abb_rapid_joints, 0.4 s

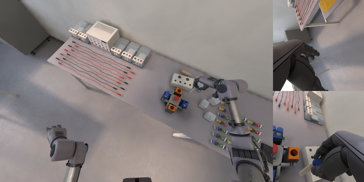R joints 5 42 100 58 -68 -23, 496 -434 237, 0 1 -100, 88 48 1, 14, tips 15 34 124, 22 63 125, 5 62 125, -12 42 57, -27 39 52. L joints -40 15 137 -35 -85 0, 189 449 262, -34 69 -64, -94 -21 27, 96, tips 15 12 123, 26 -105 124, 5 -106 125, -16 -106 122, -40 -102 103. Torso joints 649. Base. Camera 216 -2 916, 36 -1 -93, -3 -100 0
T_ROB_R: MoveAbsJ [5.4,42.2,99.7,57.7,-68.0,-23.1], vmax, fine, tool0;
T_ROB_R: g_MoveTo 14.4;
T_ROB_R: Set_thumb [14.8,33.5,124.3];
T_ROB_R: Set_index [21.9,63.4,125.3];
T_ROB_R: Set_middle [5.0,62.4,125.1];
T_ROB_R: Set_ring [-11.6,41.6,56.6];
T_ROB_R: Set_little [-27.4,38.8,51.8];
T_ROB_L: MoveAbsJ [-40.1,15.1,137.1,-35.0,-85.1,0.3], vmax, fine, tool0;
T_ROB_L: g_MoveTo 96.0;
T_ROB_L: Set_thumb [15.0,12.0,123.1];
T_ROB_L: Set_index [25.9,-105.5,124.4];
T_ROB_L: Set_middle [5.0,-106.2,125.3];
T_ROB_L: Set_ring [-16.1,-106.4,121.7];
T_ROB_L: Set_little [-39.7,-102.0,103.2];
Set_torso [649.3];
Set_base [0.0,0.0,0.0];

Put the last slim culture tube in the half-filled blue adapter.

T_ROB_R: MoveAbsJ [-8.4,53.6,112.8,71.9,-62.5,-29.2], vmax, fine, tool0;
T_ROB_R: g_MoveTo 0.0;
T_ROB_R: Set_thumb [16.3,47.2,120.2];
T_ROB_R: Set_index [21.0,56.6,123.4];
T_ROB_R: Set_middle [5.0,55.7,122.5];
T_ROB_R: Set_ring [-11.7,42.8,55.5];
T_ROB_R: Set_little [-27.4,39.5,50.7];
T_ROB_L: MoveAbsJ [-40.1,15.1,137.0,-35.1,-85.0,0.2], vmax, fine, tool0;
Set_base [0.0,0.3,0.0];
